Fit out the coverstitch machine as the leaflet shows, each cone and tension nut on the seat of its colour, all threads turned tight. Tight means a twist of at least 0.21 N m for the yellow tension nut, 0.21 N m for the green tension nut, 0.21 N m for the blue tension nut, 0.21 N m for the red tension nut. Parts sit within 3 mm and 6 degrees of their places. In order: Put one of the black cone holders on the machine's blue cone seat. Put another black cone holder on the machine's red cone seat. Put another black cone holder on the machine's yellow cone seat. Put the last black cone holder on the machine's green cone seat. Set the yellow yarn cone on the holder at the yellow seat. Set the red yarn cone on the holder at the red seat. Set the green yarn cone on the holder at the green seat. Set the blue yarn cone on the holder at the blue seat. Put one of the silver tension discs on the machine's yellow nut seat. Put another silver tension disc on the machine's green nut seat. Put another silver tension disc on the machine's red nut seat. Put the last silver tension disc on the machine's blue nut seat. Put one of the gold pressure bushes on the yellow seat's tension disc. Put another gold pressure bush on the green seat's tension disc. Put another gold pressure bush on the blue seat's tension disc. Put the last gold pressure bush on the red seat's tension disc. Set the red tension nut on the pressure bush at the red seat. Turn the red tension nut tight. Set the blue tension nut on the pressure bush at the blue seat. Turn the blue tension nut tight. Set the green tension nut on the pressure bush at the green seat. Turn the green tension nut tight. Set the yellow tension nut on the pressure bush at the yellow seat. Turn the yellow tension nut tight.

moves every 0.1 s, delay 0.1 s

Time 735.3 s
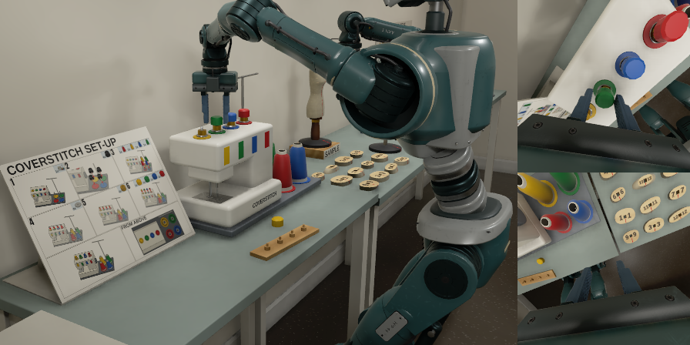C517 R567578684500600500567500574046e639541698 L473584631500600500599500489040e497513560

hold
hold
L499499500500504500500
L499500500500523500500e499501500
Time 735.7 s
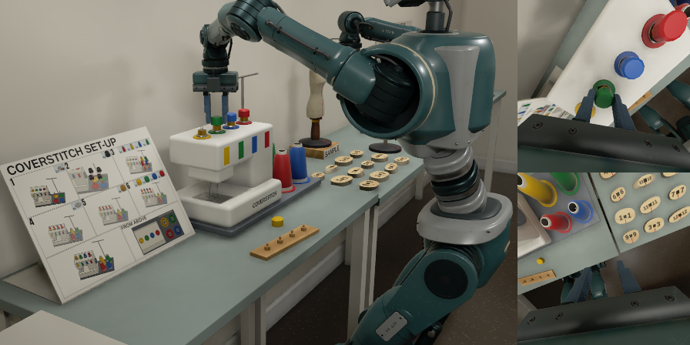C517 R567578684500600500567500574046e639541698 L474584631500600500599500489031e497512560

L499500500500544500500
L499500500500555500500
L500500500500557500500
L500500500500557500500
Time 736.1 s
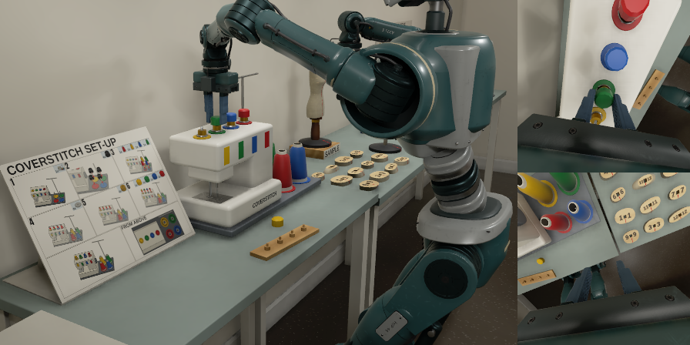C517 R567578684500600500567500574046e639541698 L474584631500600500574500433031e495515559

L500500500500557500500
L500500500500558500500
L500500500500558500500e497505499
L500500500500558500500
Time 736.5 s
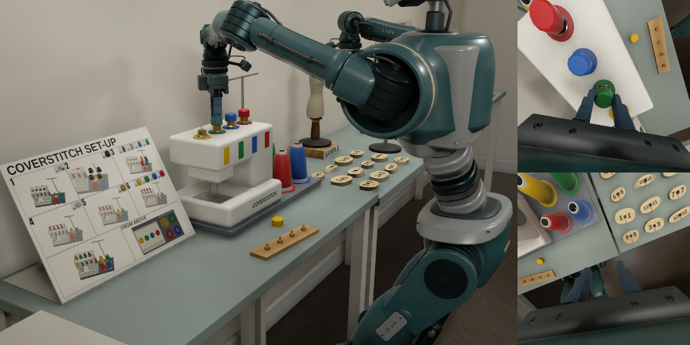C517 R567578684500600500567500574046e639541698 L474584631500600500501500400031e493518558

L500500500500557500500
L500500500500556500500
L500499500500557500500
L500500500500558500500
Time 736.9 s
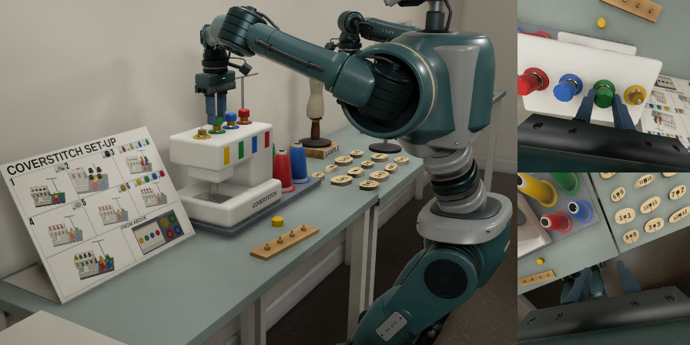C517 R567578684500600500567500574046e639541698 L474584631500600500427500432031e492521557

L500499500500557500500
L500499500500557500500e499503500
L500499500500557500500
L500499500500557500500
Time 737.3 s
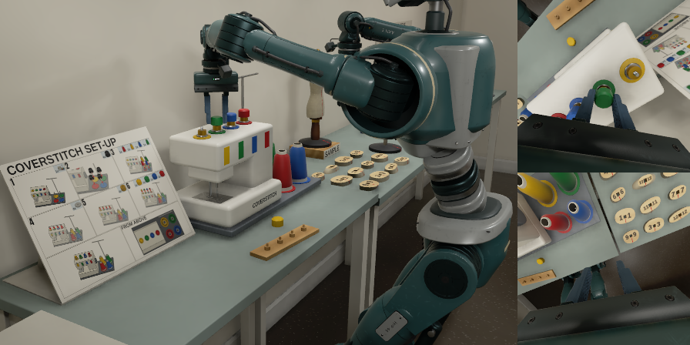C517 R567578684500600500567500574046e639541698 L474584631500600500400500507031e491524557

L500499500500558500500
L500499500500557500500
L500499500500557500500
L500499500500557500500
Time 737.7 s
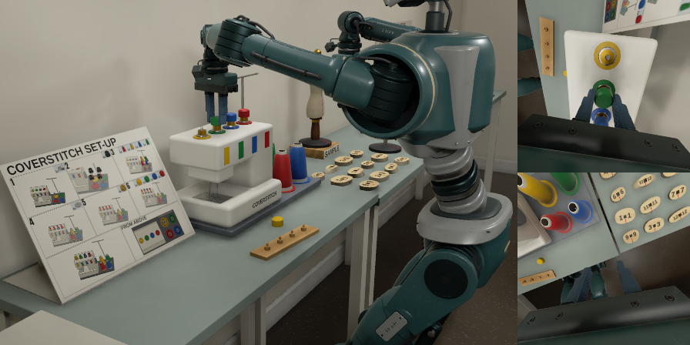C517 R567578684500600500567500574046e639541698 L474584631500600500438500578031e490527557

L500499500500558500500e499503501
L500499501500557500500
L500499501500557500500
L500499501500557500500
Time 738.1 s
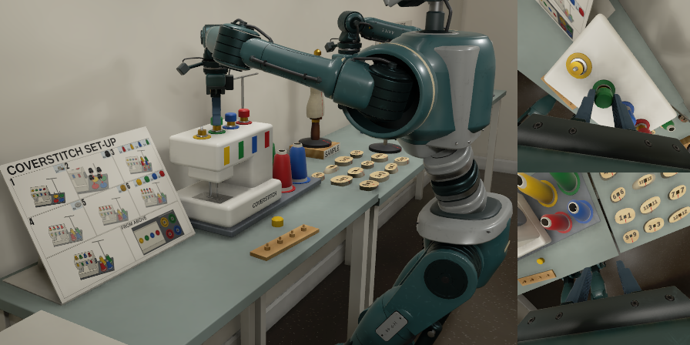C517 R567578684500600500567500574046e639541698 L474584630500600500516500599031e489529556

L500499501500558500500
L500499501500558500500e500501501
L500499501500553500500
L500499501500534500500
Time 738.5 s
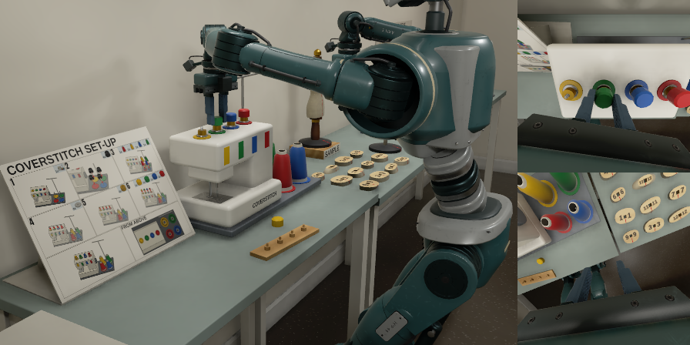C517 R567578684500600500567500574046e639541698 L474584630500600500583500555031e489530556

hold
hold
L500499501500500500500
hold
L500499501500500500510
